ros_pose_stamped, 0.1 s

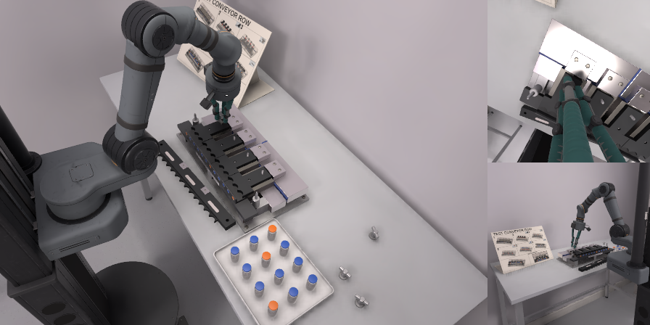R 517 194 939, 4 23 -97, 98 -20 -1, 18. Base. Camera 209 -660 1746, 27 60 -75, 92 -40 1
pose: {position: {x: 0.5173, y: 0.1941, z: 0.9393}, orientation: {x: -0.771, y: -0.626, z: -0.088, w: 0.077}}
gripper: {position: 0.0176}
base: {forward: 0.0000, left: 0.0000, turn_left: 0.000}

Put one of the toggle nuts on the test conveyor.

pose: {position: {x: 0.5188, y: 0.1963, z: 0.9341}, orientation: {x: -0.771, y: -0.626, z: -0.088, w: 0.077}}
gripper: {position: 0.0000}
base: {forward: 0.0001, left: 0.0000, turn_left: 0.000}
